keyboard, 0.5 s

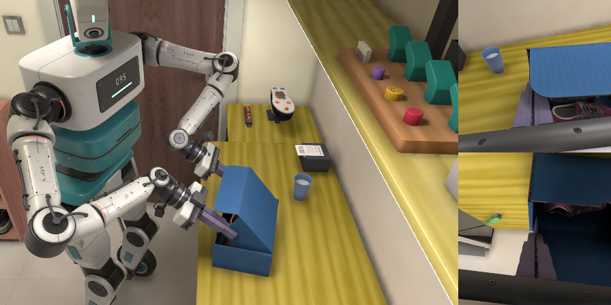R 59 826 734, 82 54 -17, 23 -4 97, 2. L 95 826 938, 83 55 -13, -12 -5 -99, 2. Base. Camera 974, 4 60 80, 100 -6 0

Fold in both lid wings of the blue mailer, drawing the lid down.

R> a2 r2 z14 L> x2
